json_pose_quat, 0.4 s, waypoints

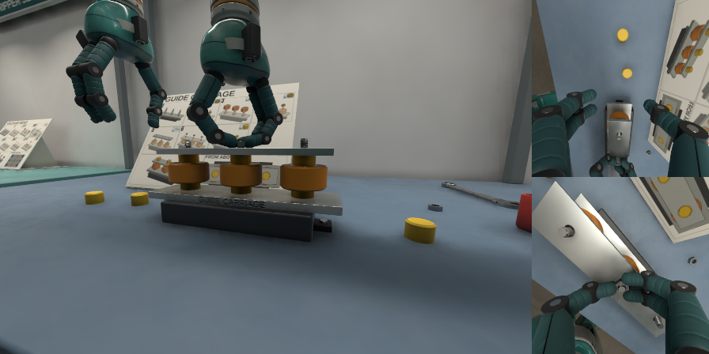R 424 132 100, 0 -1 -100, 78 -63 1, 6, tips 0 -13 128, 12 10 130, -12 10 130. L 425 320 154, 1 0 -100, 100 -2 1, 65, tips 0 42 146, 12 -41 147, -12 -41 147. Base. Camera 182 26 99, 95 27 -14, 27 -96 0
{"right": {"position": [0.424, 0.132, 0.100], "rotation": [0.005, 0.903, 0.429, 0.000], "gripper": 0.006, "thumb": [0.000, -0.013, 0.128], "index": [0.012, 0.010, 0.130], "middle": [-0.012, 0.010, 0.130]}, "left": {"position": [0.425, 0.320, 0.154], "rotation": [0.002, 0.714, 0.700, 0.003], "gripper": 0.065, "thumb": [0.000, 0.042, 0.146], "index": [0.012, -0.041, 0.147], "middle": [-0.012, -0.041, 0.147]}, "base": [0.000, 0.000, 0.000]}

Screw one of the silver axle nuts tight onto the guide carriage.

{"right": {"position": [0.426, 0.131, 0.100], "rotation": [0.005, 1.000, -0.003, 0.003], "gripper": 0.000, "thumb": [0.000, -0.007, 0.126], "index": [0.012, 0.006, 0.128], "middle": [-0.012, 0.006, 0.128]}, "left": {"gripper": 0.066, "thumb": [0.000, 0.041, 0.146], "index": [0.012, -0.042, 0.147], "middle": [-0.012, -0.042, 0.147]}}
